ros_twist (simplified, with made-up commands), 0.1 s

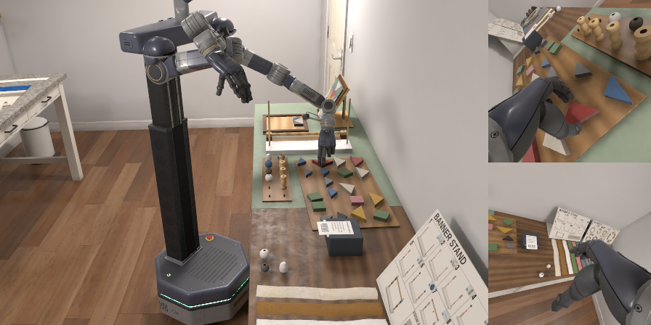R 545 -405 538, 3 0 -100, 100 -9 3, 96, tips 15 -12 123, 21 106 124, 4 106 125, -13 107 122, -28 104 102. L 583 226 40, -1 0 -100, -35 94 0, 50, tips 15 -14 125, 23 -79 125, 7 -79 125, -10 -40 66, -22 -39 59. Base. Camera 1319 -1547 1009, -49 74 -46, 85 53 -4

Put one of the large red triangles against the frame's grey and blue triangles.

right_twist: {linear: {x: 0.000, y: 0.000, z: 0.000}, angular: {x: 0.00, y: 0.00, z: 0.00}}
right_gripper: {position: 0.096}
right_thumb: {thumb_x: 0.000, thumb_y: 0.000, thumb_z: 0.000}
right_index: {index_x: 0.000, index_y: 0.000, index_z: 0.000}
right_middle: {middle_x: 0.000, middle_y: 0.000, middle_z: 0.000}
right_ring: {ring_x: 0.000, ring_y: 0.000, ring_z: 0.000}
right_little: {little_x: 0.000, little_y: 0.000, little_z: 0.000}
left_twist: {linear: {x: 0.000, y: 0.000, z: -0.031}, angular: {x: 0.00, y: 0.00, z: 0.00}}
left_gripper: {position: 0.050}
left_thumb: {thumb_x: 0.000, thumb_y: 0.000, thumb_z: 0.000}
left_index: {index_x: 0.000, index_y: 0.000, index_z: 0.000}
left_middle: {middle_x: 0.000, middle_y: 0.000, middle_z: 0.000}
left_ring: {ring_x: 0.000, ring_y: 0.000, ring_z: 0.000}
left_little: {little_x: 0.000, little_y: 0.000, little_z: 0.000}
cmd_vel: {linear: {x: 0.000, y: 0.000}, angular: {z: 0.00}}
